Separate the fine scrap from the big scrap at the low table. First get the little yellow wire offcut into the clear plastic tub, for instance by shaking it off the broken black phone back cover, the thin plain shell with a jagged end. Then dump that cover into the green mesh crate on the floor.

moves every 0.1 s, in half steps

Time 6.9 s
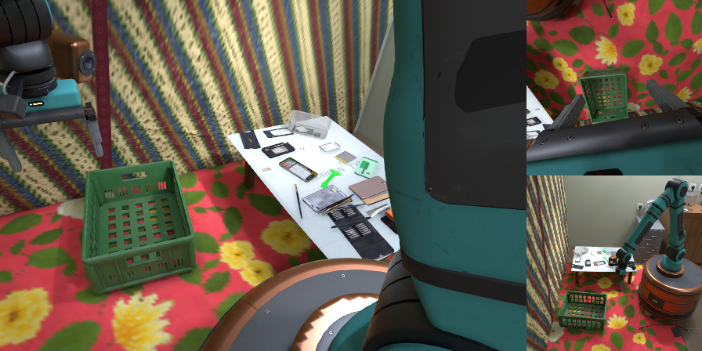C538 R420586359500600500412500452110

R500502502
R507508516
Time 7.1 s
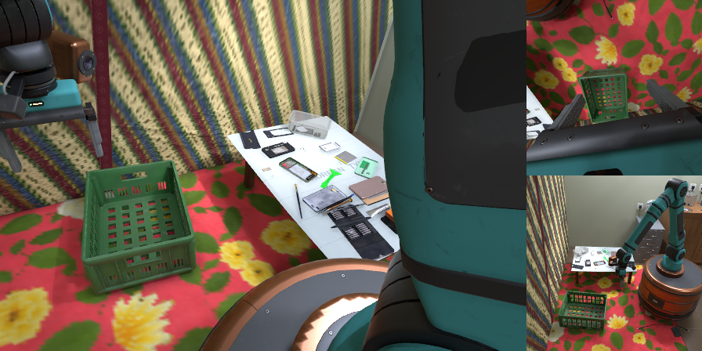C538 R420586359500600500412500452110

R520514537500502500497
R537526568500504500500
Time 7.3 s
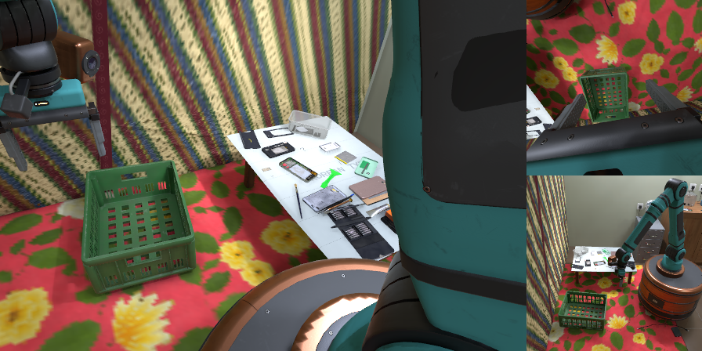C538 R422587362500600500412500453107

R552534595
R563540613500506500500
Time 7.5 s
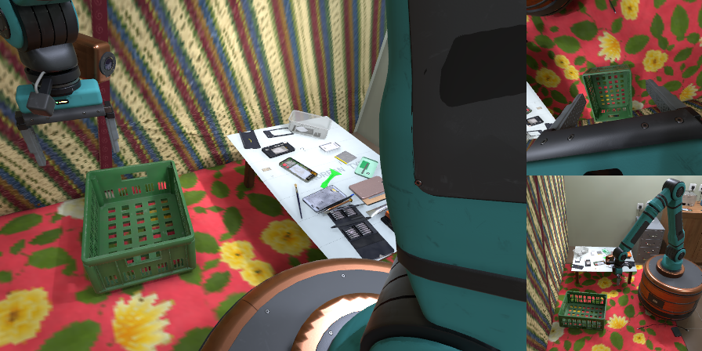C538 R425589367500600500411500453107

R568544625500506500496
R570544629500506500500
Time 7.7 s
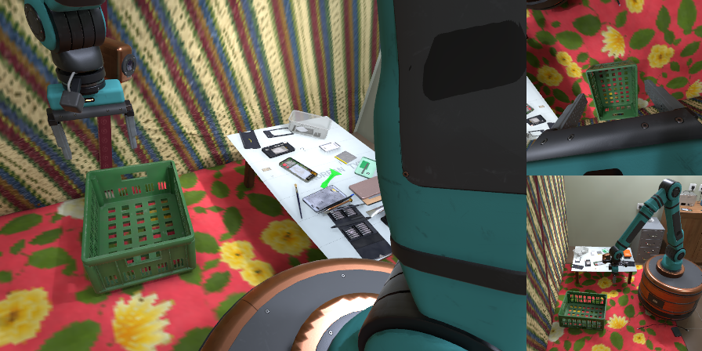C538 R431593379500600500411500455103

R570546631500506500500
R572546632500506500500
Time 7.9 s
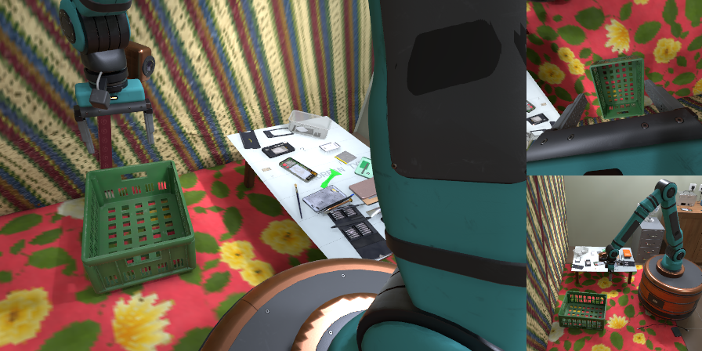C538 R435595386500600499410499456103

R572546630502506500496
R572546630502506498500
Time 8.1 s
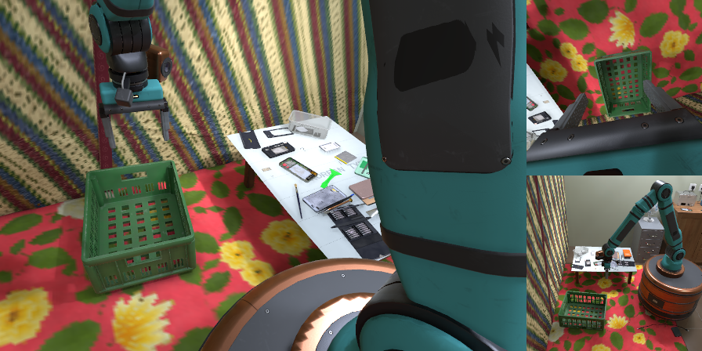C538 R442600399499600499409499458099

R570546631502506498500
R572546632502506498500
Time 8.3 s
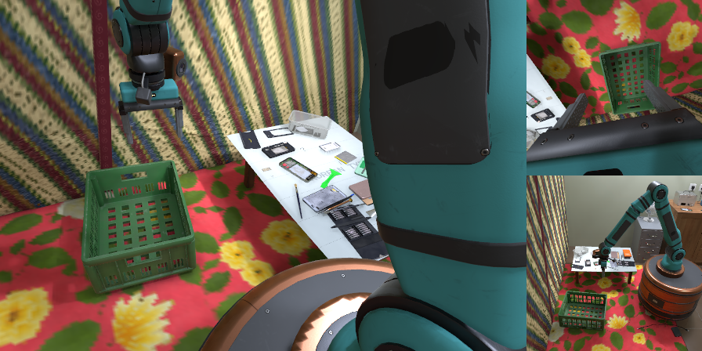C538 R447603409500600499408500460099

R572546632502506500496
R572546632502506500500
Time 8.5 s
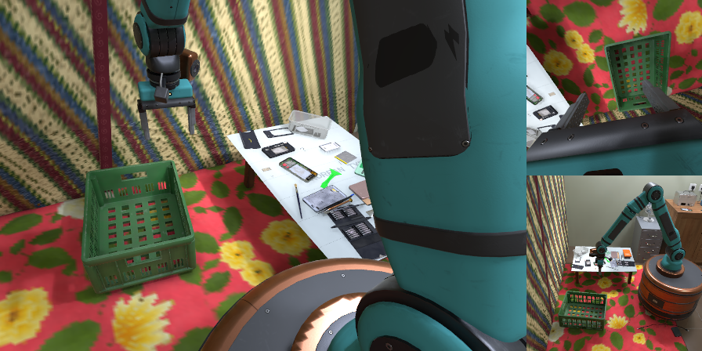C538 R453606419500600500408499461095

R570546631502508500500
R572546632
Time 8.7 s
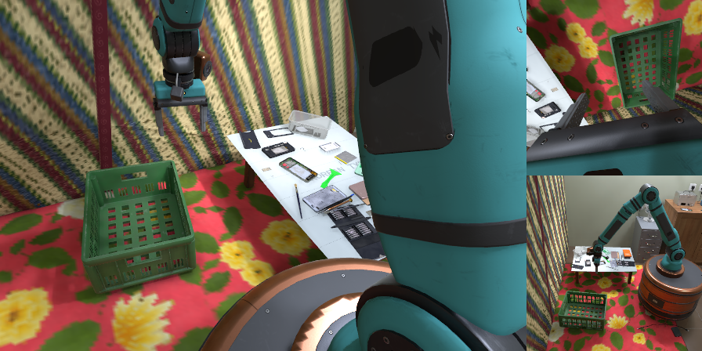C538 R459610429499600500407499463095

R572546632500506498496
R572546632500506498500
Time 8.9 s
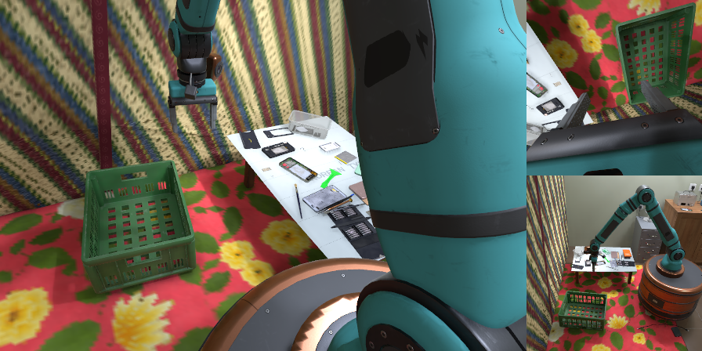C538 R464613439500600499407499464091

R570546631500506498500
R570546631502506500500
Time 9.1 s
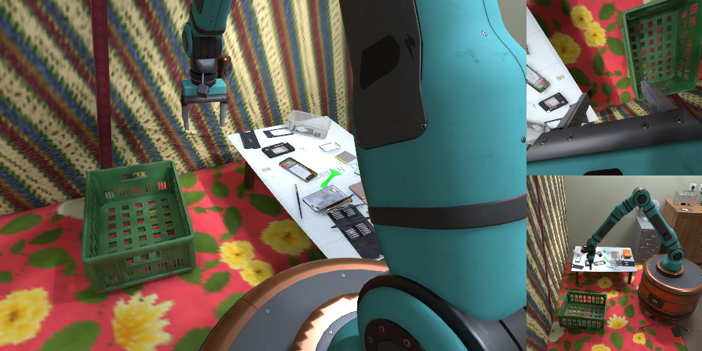C538 R470616450500600499406500466091

R570546629502506500496
R570548629502508500500
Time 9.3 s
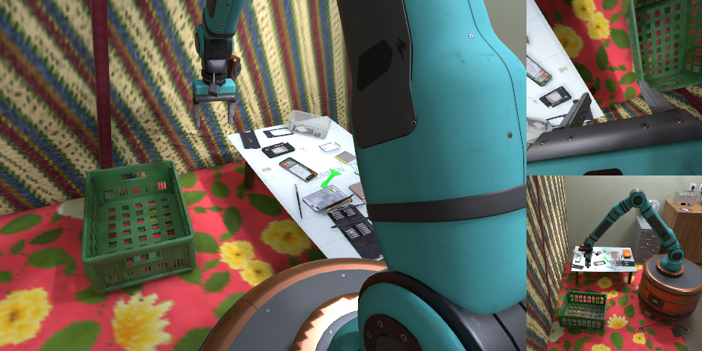C538 R475620460499600499405499468087

R570548629
R570548629502506498500
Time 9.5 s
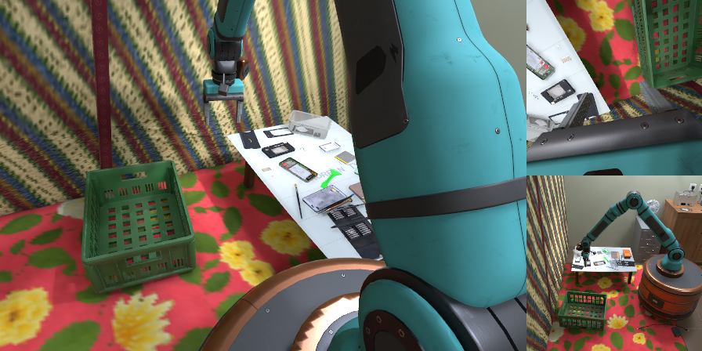C538 R481623470499600499405499469087

R570546629502506498496
R568548627502506498500
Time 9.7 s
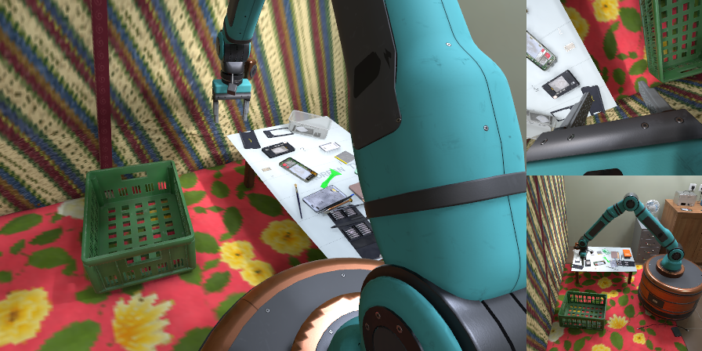C538 R485626477500600499404500470083

R566552625502506500500
R563558617500506500500
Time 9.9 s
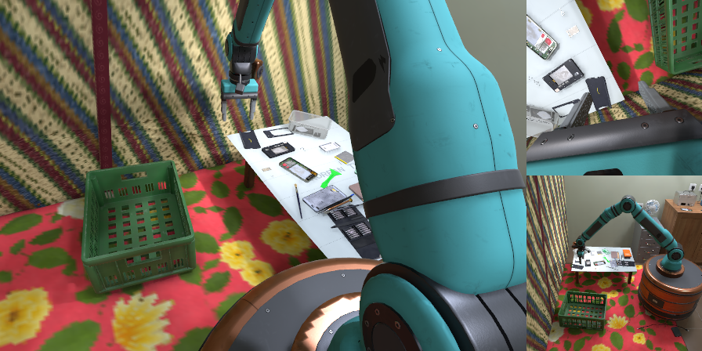C538 R492630490500600500404500472083

R559566611500506500497
R552576597
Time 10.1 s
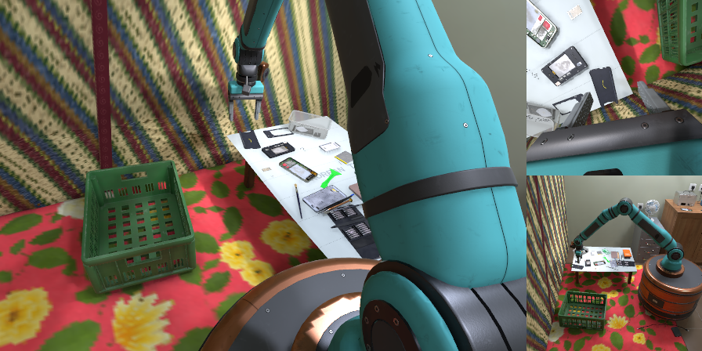C538 R496635498500600499403499474080

R542588582502504500500
R531588560
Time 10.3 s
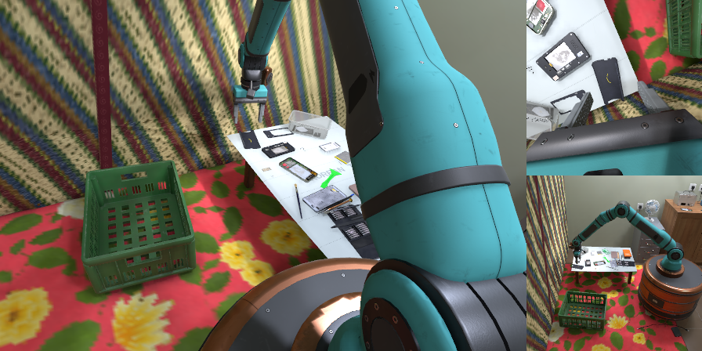C538 R500642505500600499403499475080

R518578537
R507558518
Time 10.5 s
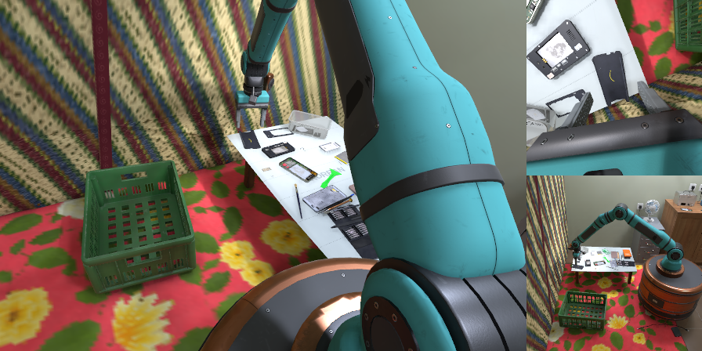C538 R501648508499600500403499475080

R502536506
R500520502
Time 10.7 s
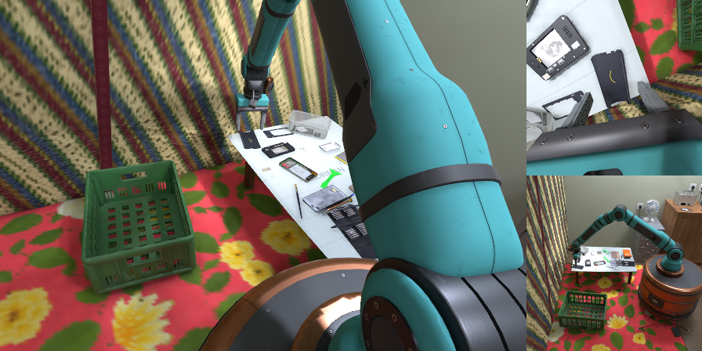C538 R501650508499600500403499475080

R500510500
hold
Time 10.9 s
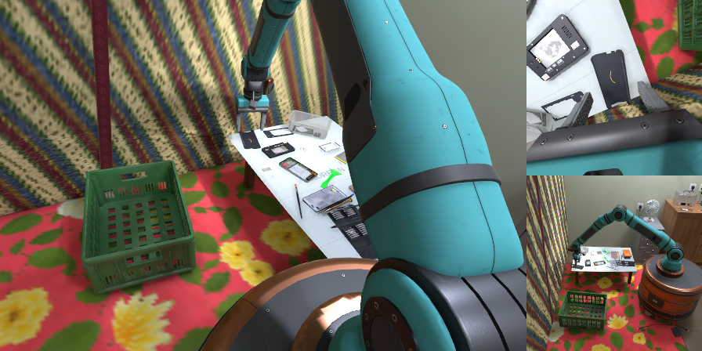C538 R502651508499600500403499475080

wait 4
R498506502
hold
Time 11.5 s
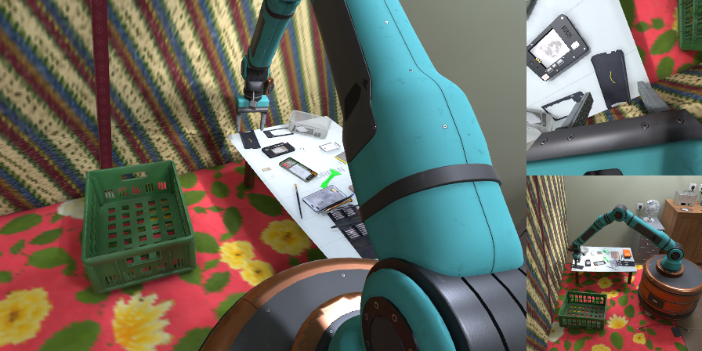C538 R502651508499600500403499475080

hold
R498506500
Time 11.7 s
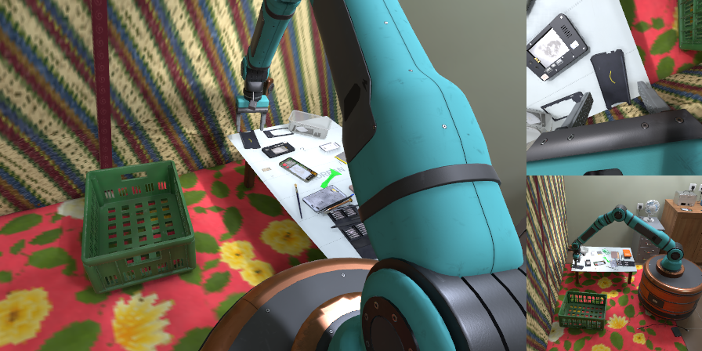C538 R501651508499600500403499475080

hold
hold
R500506502
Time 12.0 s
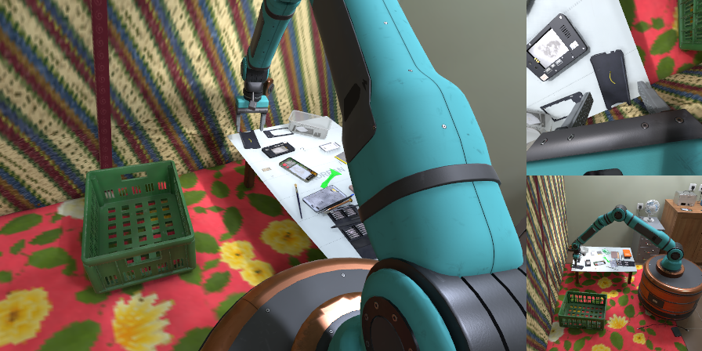C538 R501651508499600500403499475080

R500520504
R500536508
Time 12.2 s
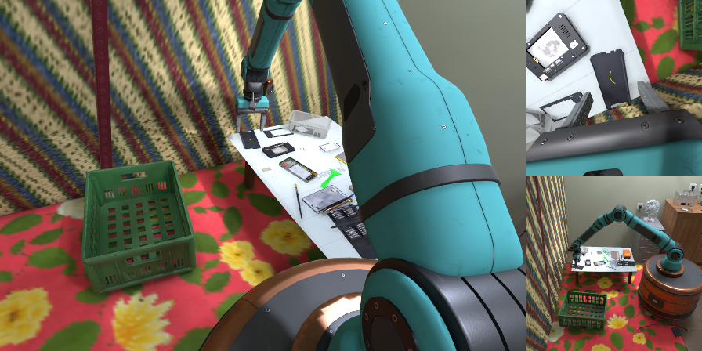C538 R501652508499600500403499475080

R500548508
R498552508
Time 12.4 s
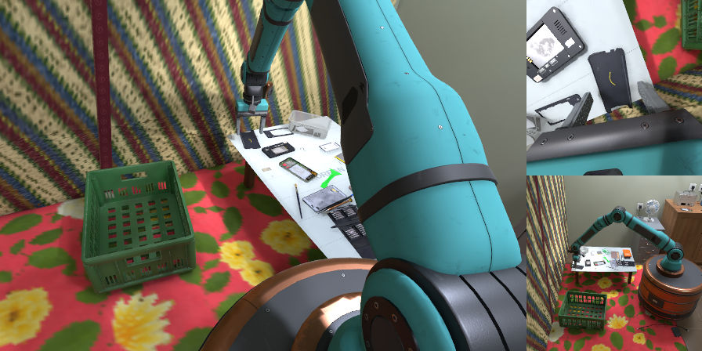C538 R501656509499600500403499475080

R498546504
R498542502
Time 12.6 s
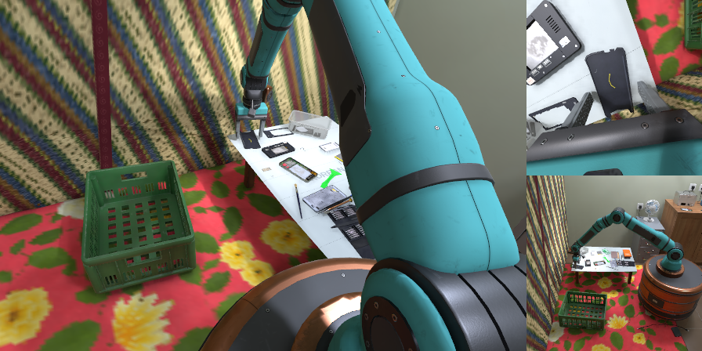C538 R501660509499600500403499475080

R500528502
hold
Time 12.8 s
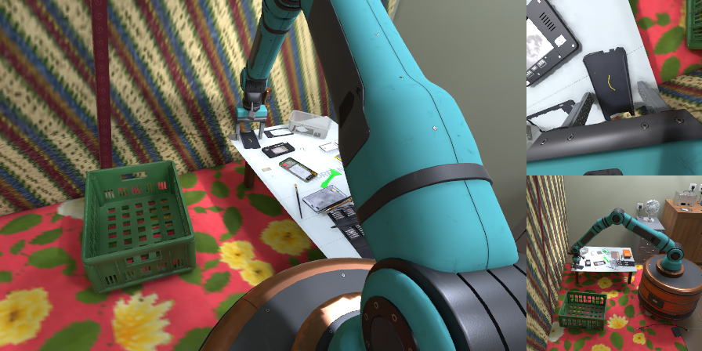C538 R501662510499600500403499475080

hold
R500504500500502498460
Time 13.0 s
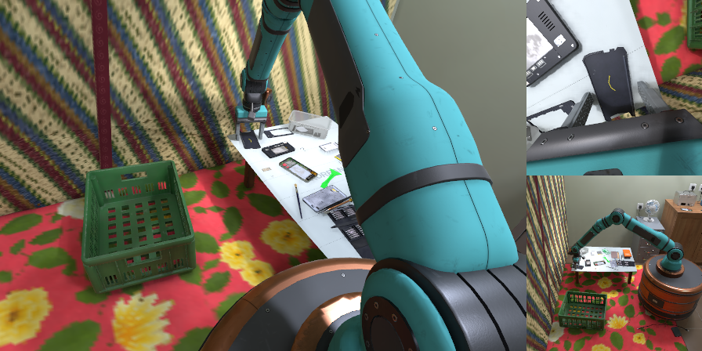C538 R501662510500600500403500475079

R500504500500502498460
R498504500500500500460
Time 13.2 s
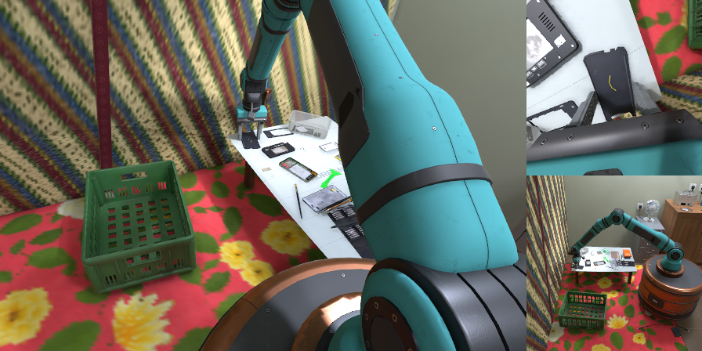C538 R501662510500600500403500476062

R498504500500500500490
R498504500500500500490
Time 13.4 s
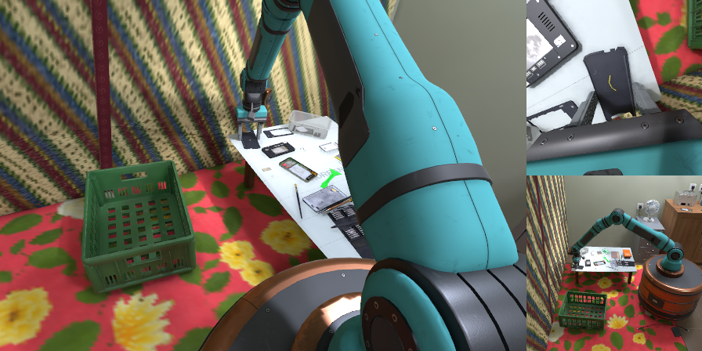C538 R501662510500600500403500476062

R500504500500500500490
hold
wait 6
